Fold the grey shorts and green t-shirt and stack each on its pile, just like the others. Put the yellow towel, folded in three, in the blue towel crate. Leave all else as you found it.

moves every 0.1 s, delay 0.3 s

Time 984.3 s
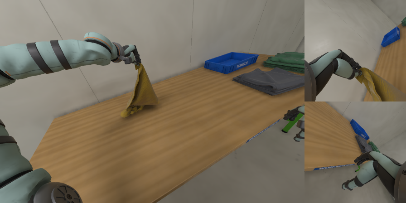C536 R604586307507599512546486588068t513499605i517580605m504580605e615569214 L480529373523582552467557425000t513470605i518459605m503459606e401506288 E535522

L532473478503504498500t504469485e516495507
L530474478504504498500e516493504
L529475478504504497500e516494504
L527476478503504497500e516495505
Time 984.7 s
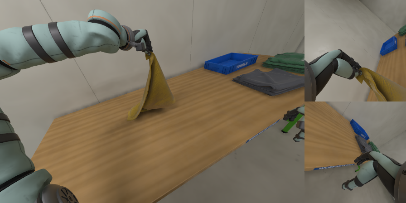C535 R604586307507599512546486588068t513499605i517580605m504580605e615569214 L495518365528579555464562430000t513470605i519458605m504459606e407503290 E535522

L524478480503504498500e516496505
L522479482503503498500e516494503
L520481482503503499500e515495503
L518482483503503499500e514497504
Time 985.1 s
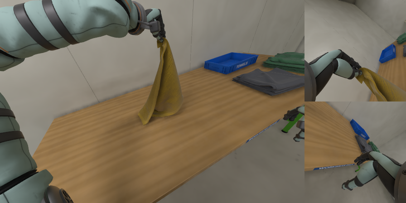C535 R604586307507599512546486588068t513499605i517580605m504580605e615569214 L508507356534575557462566435000t513470605i519458605m504459606e413500291 E535522

L516484485502503498500e513498503
L514486487502502498500e512496501
L511488488502502499500e511497501
L506492492e507499502
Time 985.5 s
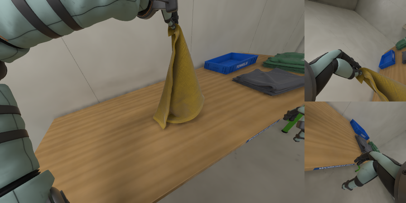C535 R604586307507599512546486588068t513499605i517580605m504580605e614569214 L517499349537572558461569440000t513470605i519458605m504459606e419498292 E535522

hold
hold
hold
hold
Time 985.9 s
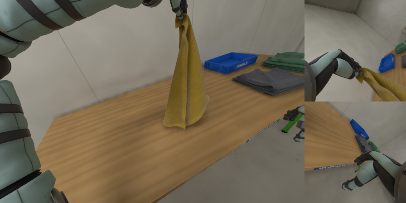C535 R603586307506599512546486588068t513499605i517580605m504580605e614569214 L521496345540571559460571442000t513470605i519458605m504459606e422497292 E535522

hold
hold
hold
hold
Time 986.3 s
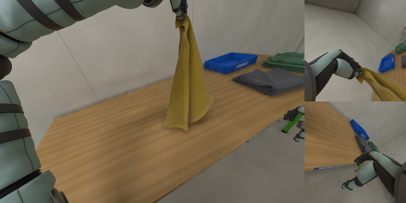C535 R604586307507599512546486588068t513499605i517580605m504580605e615569214 L521496345540570559460571442000t513470605i519458605m504459606e422497292 E535522

hold
hold
hold
hold
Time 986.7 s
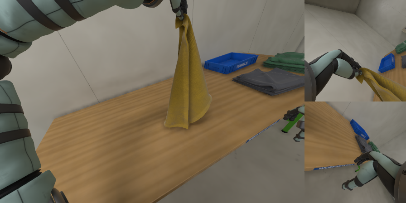C535 R604586307507599512546486588068t513499605i517580605m504580605e614569214 L521496345540570559460571442000t513470605i519458605m504459606e422497292 E535522

hold
hold
hold
hold
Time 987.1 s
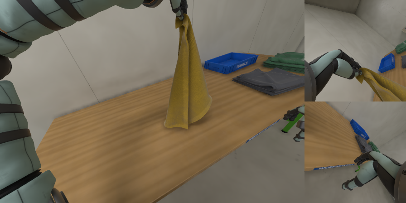C535 R604586307507599512546486588068t513499605i517580605m504580605e614569214 L521496345540570559460571442000t513470605i519458605m504459606e422497292 E535522

hold
hold
hold
hold
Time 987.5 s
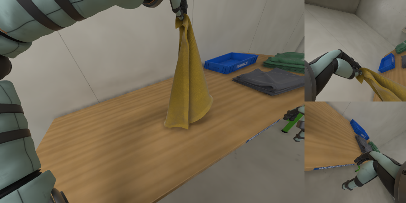C535 R604586307507599512546486588068t513499605i517580605m504580605e614569214 L521496345540570559460571442000t513470605i519458605m504459606e422497292 E535522

hold
hold
hold
hold
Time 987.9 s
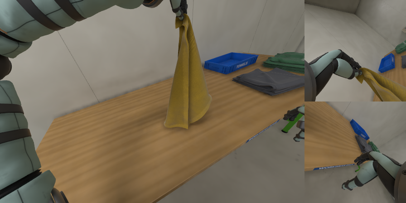C535 R604586307507599512546486588068t513499605i517580605m504580605e614569214 L521496345540570559460571442000t513470605i519458605m504459606e422497292 E535522

hold
hold
hold
hold
hold
